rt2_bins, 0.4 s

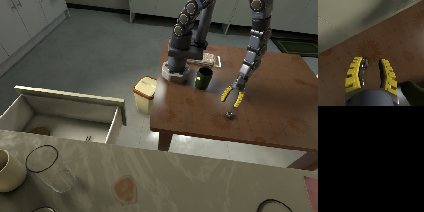R 286 238 199, 38 -21 -90, -53 -85 -3, 38. Camera 847 -50 739, -66 -2 -75, -11 99 7

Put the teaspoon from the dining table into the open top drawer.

0 123 135 126 127 129 126 180
